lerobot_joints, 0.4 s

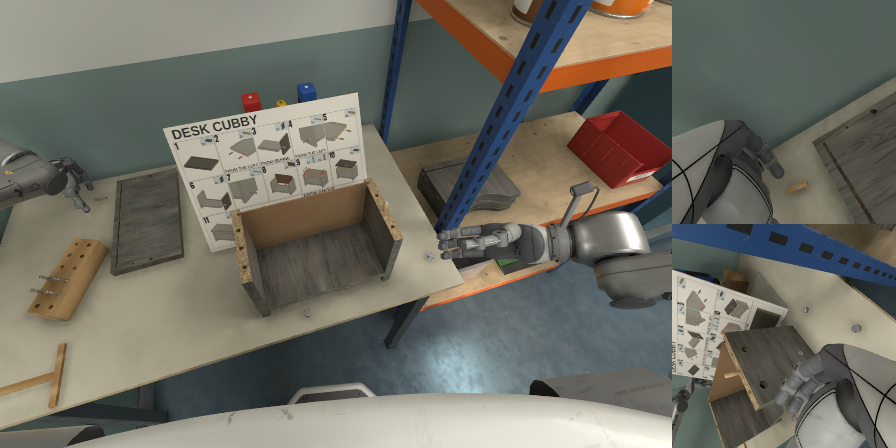R joints 65 92 -127 128 34 33 148, 385 -241 1009, -14 98 13, 56 19 -80, 46, tips 14 20 134, 25 82 135, 6 82 135, -12 83 131. L joints 45 67 -68 69 63 -38 45, 692 592 849, -10 -5 -99, -94 -32 11, 44, tips 12 -8 133, 16 -90 132, 7 -47 80, -10 -44 71. Torso joints 794. Base. Head -5 56. Camera 126 -6 1480, 56 -5 -83, -9 -100 0
{"right_j1.pos": 64.9, "right_j2.pos": 92.5, "right_j3.pos": -127.2, "right_j4.pos": 128.4, "right_j5.pos": 33.8, "right_j6.pos": 32.9, "right_j7.pos": 147.7, "right_grip.pos": 44, "right_thumb_x.pos": 13.5, "right_thumb_y.pos": 19.9, "right_thumb_z.pos": 133.9, "right_index_x.pos": 24.9, "right_index_y.pos": 82.1, "right_index_z.pos": 134.9, "right_middle_x.pos": 6.4, "right_middle_y.pos": 81.8, "right_middle_z.pos": 135.1, "right_ring_x.pos": -11.8, "right_ring_y.pos": 82.7, "right_ring_z.pos": 131.5, "left_j1.pos": 44.8, "left_j2.pos": 66.7, "left_j3.pos": -67.9, "left_j4.pos": 69.5, "left_j5.pos": 62.6, "left_j6.pos": -37.7, "left_j7.pos": 45.4, "left_grip.pos": 43, "left_thumb_x.pos": 11.7, "left_thumb_y.pos": -7.8, "left_thumb_z.pos": 132.8, "left_index_x.pos": 16.4, "left_index_y.pos": -90.2, "left_index_z.pos": 132.4, "left_middle_x.pos": 6.8, "left_middle_y.pos": -46.6, "left_middle_z.pos": 79.7, "left_ring_x.pos": -10.4, "left_ring_y.pos": -43.6, "left_ring_z.pos": 71.0, "t1.pos": 794.1, "forward.pos": 0.0, "left.pos": 0.0, "turn_left.pos": 0.0, "pan.pos": -5.1, "tilt.pos": 55.9}

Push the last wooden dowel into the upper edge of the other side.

{"right_j1.pos": 64.8, "right_j2.pos": 92.5, "right_j3.pos": -127.2, "right_j4.pos": 128.4, "right_j5.pos": 33.8, "right_j6.pos": 32.9, "right_j7.pos": 147.7, "right_grip.pos": 44, "right_thumb_x.pos": 13.6, "right_thumb_y.pos": 19.2, "right_thumb_z.pos": 133.8, "right_index_x.pos": 24.9, "right_index_y.pos": 82.1, "right_index_z.pos": 134.9, "right_middle_x.pos": 6.4, "right_middle_y.pos": 81.9, "right_middle_z.pos": 135.0, "right_ring_x.pos": -11.8, "right_ring_y.pos": 82.7, "right_ring_z.pos": 131.5, "left_j1.pos": 45.1, "left_j2.pos": 65.2, "left_j3.pos": -67.9, "left_j4.pos": 65.0, "left_j5.pos": 66.8, "left_j6.pos": -31.4, "left_j7.pos": 34.2, "left_grip.pos": 21, "left_thumb_x.pos": 15.4, "left_thumb_y.pos": -24.3, "left_thumb_z.pos": 122.4, "left_index_x.pos": 17.5, "left_index_y.pos": -74.1, "left_index_z.pos": 123.5, "left_middle_x.pos": 6.8, "left_middle_y.pos": -46.6, "left_middle_z.pos": 79.8, "left_ring_x.pos": -10.4, "left_ring_y.pos": -43.0, "left_ring_z.pos": 70.4, "t1.pos": 794.1, "forward.pos": 0.1, "left.pos": 0.0, "turn_left.pos": 0.0, "pan.pos": -5.1, "tilt.pos": 55.9}
